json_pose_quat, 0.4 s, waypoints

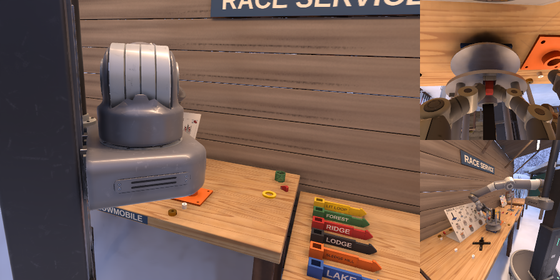R 218 572 129, -36 -49 -79, 73 -68 9, 7, tips 0 -17 175, 30 95 176, 0 13 178, -30 95 176. Base. Camera -21 -505 496, 38 88 -27, 92 -38 5
{"arm": {"position": [0.218, 0.572, 0.129], "rotation": [0.166, 0.873, 0.364, -0.278], "gripper": 0.007, "thumb": [0.000, -0.017, 0.175], "index": [0.030, 0.095, 0.176], "middle": [0.000, 0.013, 0.178], "ring": [-0.030, 0.095, 0.176]}, "base": [0.000, 0.000, 0.000]}

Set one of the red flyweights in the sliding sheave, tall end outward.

{"arm": {"position": [0.217, 0.569, 0.126], "rotation": [0.122, 0.887, 0.374, -0.244], "gripper": 0.000, "thumb": [0.000, -0.009, 0.172], "middle": [0.000, -0.001, 0.172]}}
